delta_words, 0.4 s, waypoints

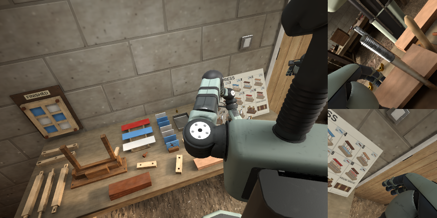R 594 453 744, 0 100 1, 23 -1 97, 81, tips 13 -10 103, 18 89 104, 3 90 105, -11 90 102. L 321 713 685, 2 100 -3, -26 3 97, 50, tips 13 -8 105, 20 -71 105, 5 -71 106, -9 -37 47. Base. Camera 779, -7 61 79, 99 12 0

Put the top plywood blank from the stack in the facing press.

R right 0 L left 1 down 16 tipaway 0 close 15t500485499i499509500m500507499r500500500
